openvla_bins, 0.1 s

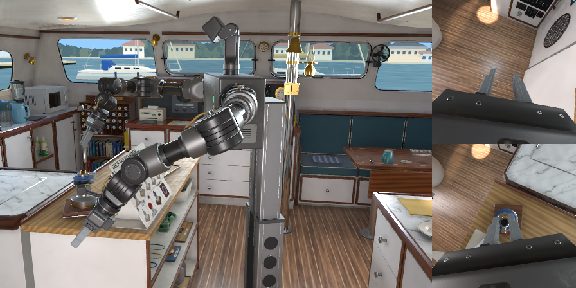R -587 -4 1729, -45 89 -8, -53 -20 82, 20. L -386 267 1098, -65 74 16, -1 -23 97, 37. Camera 707, 1 -97 -23

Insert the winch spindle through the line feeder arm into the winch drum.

127 134 126 128 128 128 20 128 128 128 128 128 128 86
